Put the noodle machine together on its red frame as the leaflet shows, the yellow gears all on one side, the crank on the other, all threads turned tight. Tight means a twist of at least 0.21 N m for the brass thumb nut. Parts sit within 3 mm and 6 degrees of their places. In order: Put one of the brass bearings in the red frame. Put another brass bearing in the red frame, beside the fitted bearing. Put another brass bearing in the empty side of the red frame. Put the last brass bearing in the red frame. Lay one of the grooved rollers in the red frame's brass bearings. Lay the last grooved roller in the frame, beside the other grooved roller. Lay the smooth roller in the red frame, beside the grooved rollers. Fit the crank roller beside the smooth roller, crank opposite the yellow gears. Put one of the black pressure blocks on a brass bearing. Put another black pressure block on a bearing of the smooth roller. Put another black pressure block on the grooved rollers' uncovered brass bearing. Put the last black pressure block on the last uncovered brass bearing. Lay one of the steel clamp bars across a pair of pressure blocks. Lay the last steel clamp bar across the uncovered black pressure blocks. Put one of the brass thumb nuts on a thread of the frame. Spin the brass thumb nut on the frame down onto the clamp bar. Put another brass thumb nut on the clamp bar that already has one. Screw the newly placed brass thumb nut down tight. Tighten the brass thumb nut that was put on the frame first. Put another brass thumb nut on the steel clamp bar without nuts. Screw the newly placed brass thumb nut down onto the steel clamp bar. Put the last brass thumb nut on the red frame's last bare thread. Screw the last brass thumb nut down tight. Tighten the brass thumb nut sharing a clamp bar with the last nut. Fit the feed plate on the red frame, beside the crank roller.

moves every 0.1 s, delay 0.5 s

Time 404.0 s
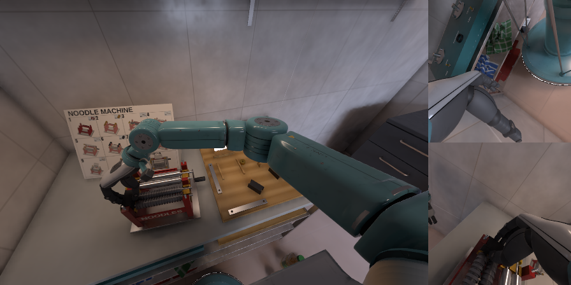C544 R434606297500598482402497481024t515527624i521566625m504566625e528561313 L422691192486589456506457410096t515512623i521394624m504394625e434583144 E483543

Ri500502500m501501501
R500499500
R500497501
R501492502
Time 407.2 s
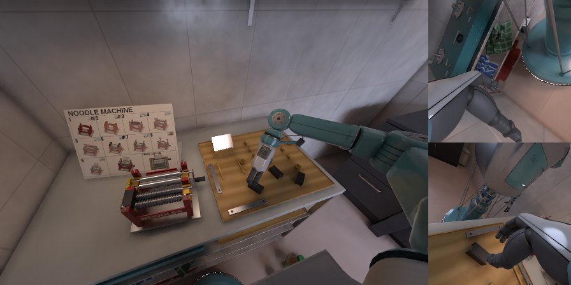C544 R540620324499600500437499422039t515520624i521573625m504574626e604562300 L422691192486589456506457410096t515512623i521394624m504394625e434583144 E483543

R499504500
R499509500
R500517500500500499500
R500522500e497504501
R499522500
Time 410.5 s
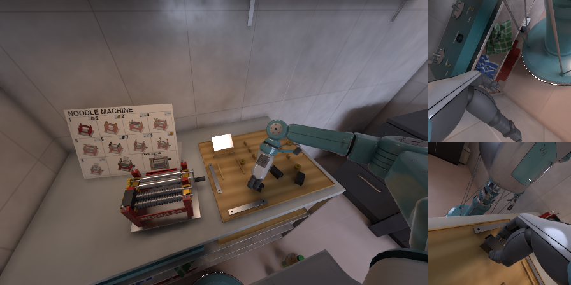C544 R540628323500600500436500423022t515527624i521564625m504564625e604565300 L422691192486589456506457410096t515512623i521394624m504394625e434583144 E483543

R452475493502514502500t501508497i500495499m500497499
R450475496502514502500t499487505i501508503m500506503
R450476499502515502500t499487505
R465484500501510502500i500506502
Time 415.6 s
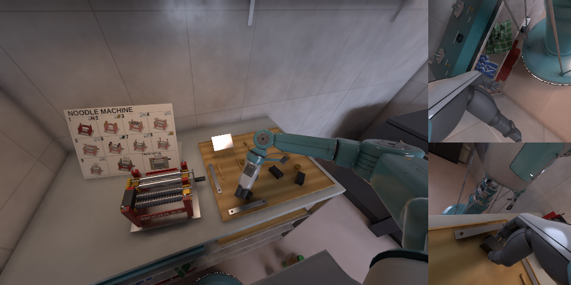C544 R529634317501600501438501422026t515525624i521566625m504565626e599569302 L422690192486589456506457410096t515512623i521394624m504394625e434582144 E483543

hold
R500498500
R499494500
R498487499500501500500
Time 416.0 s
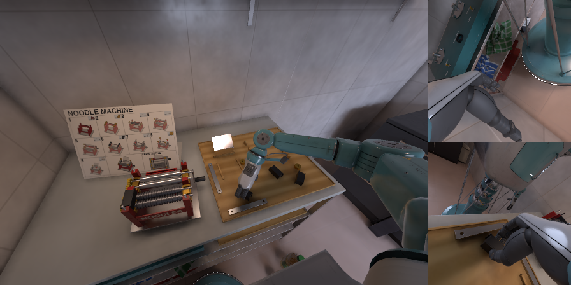C544 R529634317501600501438501422022t515529624i521565625m504566625e599569302 L422690192486589456506457410096t515512623i521394624m504394625e434582144 E483543

R495480498500502501500
R486473497500505501500
R476468496501508501500
R466466496502511501500
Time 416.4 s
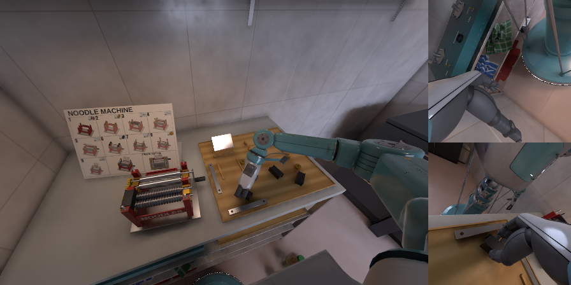C544 R529634317501600501438501422022t515529624i522565625m504565625e599569302 L422690192486589456506457410096t515512623i521394624m504394625e434582144 E483543

R460467495502514502500
R455468496502516502500e483492514
R453470498502517502500e478491516
R453471501502517502500
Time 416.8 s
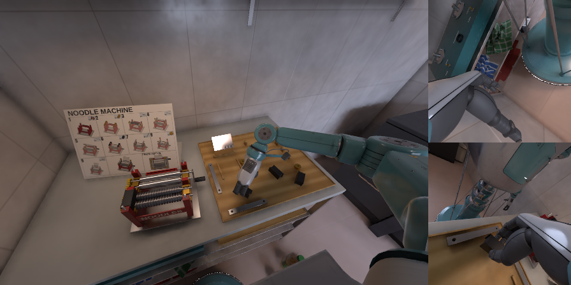C544 R526626316500600501435500424022t515529624i522565625m504565625e599567302 L422690192486589456506457410096t515512623i521394624m504394625e434582144 E483543

R453471504502516502500
R453471507502516502500
R454473509503517502500
R459480510503515502500
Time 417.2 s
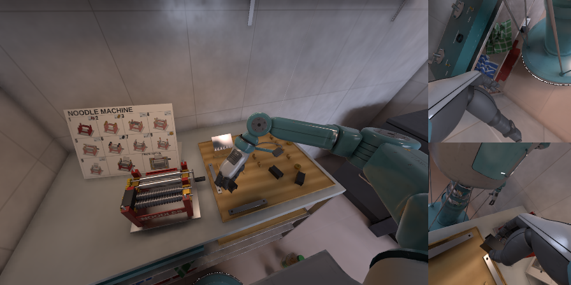C544 R509612315498600504421501439022t515529624i522565625m504565625e594564307 L422690192486589456506457410096t515512623i521394624m504394625e434582144 E483543

R465489509502513501500
R475501507502509501500
R485510505502505501500
R494511503
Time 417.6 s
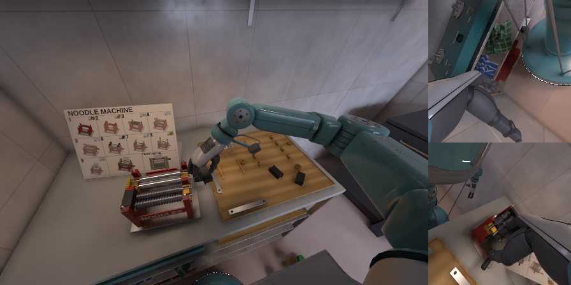C544 R489599316498600508409501460022t515529624i522565625m504565625e580560315 L422690192486589456506456410096t515512623i521394624m504394625e434583144 E483543

R499508501500501500500
hold
hold
R500500500
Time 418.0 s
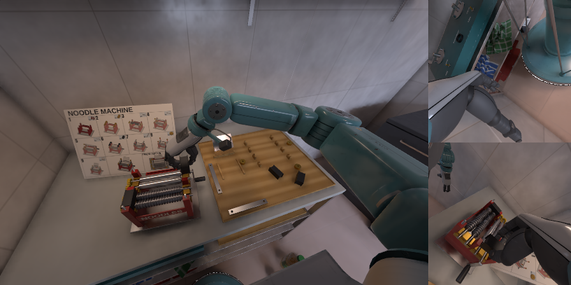C544 R474594320498599511403501478022t515529624i522565625m504565625e568558318 L422690192486589456506456410096t515512623i521394624m504394625e434583144 E483543

hold
hold
R501504500499500501500
R502507501498500501500
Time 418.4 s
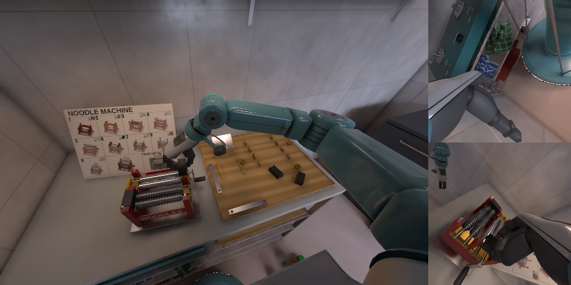C544 R472598321499599512402501480022t515529624i522565625m504565625e566560318 L422690192486589456506457410096t515512623i521394624m504394625e434583144 E483543

R501507501
R500504500
R500502498
R501501498e502497500
R500502499498500500500
R500503501496500499500
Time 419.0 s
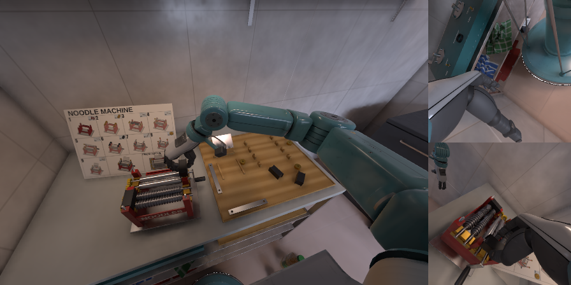C544 R472599321498599511402500480022t515529624i522565625m504565625e567561318 L422690192486589456506457410096t515512623i521394624m504394625e434582144 E483543

R499504502492500498500
R499505503490500498500
R500508503494500498500
R501511502498500498500
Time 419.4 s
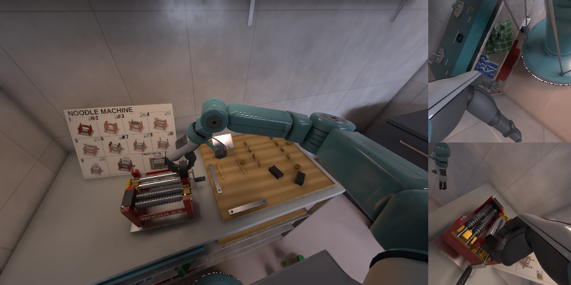C544 R473601321498599510402500480022t515529624i522565625m504565625e568561318 L422691192486589456506457410096t515512623i521394624m504394625e434583144 E483544

R501511501
R501510500
R501506500
hold
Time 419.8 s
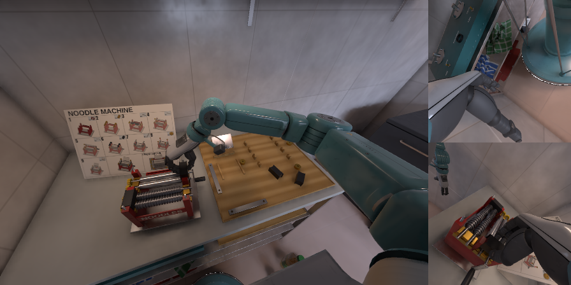C544 R472602321499600502402500480022t515529624i522565625m504565625e566562318 L422691192486589456506457410096t515512623i521394624m504394625e434583144 E483543

hold
Rt501511497i499492498m500497499
Rt500501500i500500501m500499500
Rt500499500i500501500m500501500
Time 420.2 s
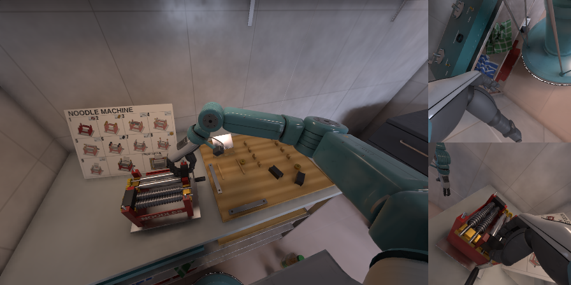C544 R473606321501600498402501480022t515529624i522565625m504566625e565564317 L422691192486589456506457410096t515512623i521394624m504394625e434583145 E483543

Rt500499500i500501500m500501500
Rt500498500i500502499m500502500
Rt500497500i500502500m500503500
Rt500494500i500506500m500506500
hold
Ri500503500m500503500
hold
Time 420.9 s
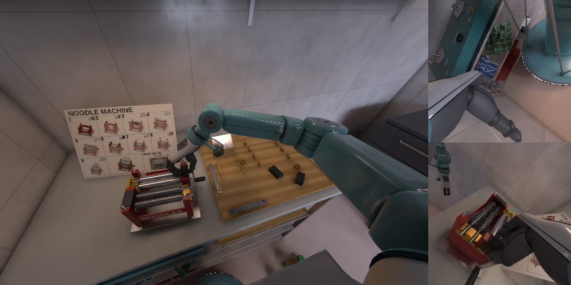C544 R473607321501600498402501480025t515527624i521567625m504567625e565564317 L422691192486589456506457410096t515512623i521394624m504394625e434583145 E483543

R500499500
R500497500
R501491501
R502485502500499500500
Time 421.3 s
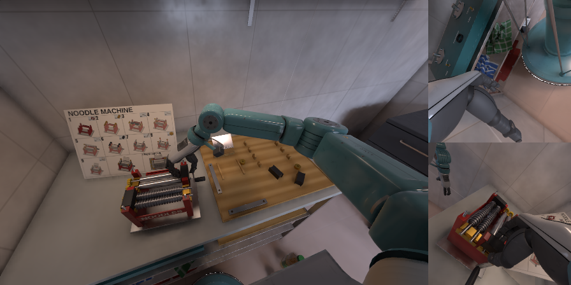C544 R473607321501600498402501480037t514522624i522573625m504573625e565564317 L422691192486589456506457410096t515512623i521394624m504394625e434583144 E483543

R508481505500498500500t501499500i500501500
R517479509500497500500
R529483515500496500500
R540492519500494500500
R547500521500493500500e534497492
